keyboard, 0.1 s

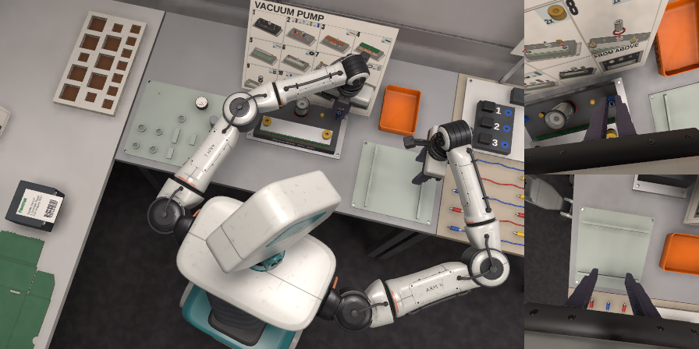R 430 1285 409, 0 100 0, 24 0 97, 56. L 224 1330 604, 0 100 0, 94 0 -35, 15. Base. Camera 2267, 0 96 29, 100 1 0

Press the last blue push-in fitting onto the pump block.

L> x15
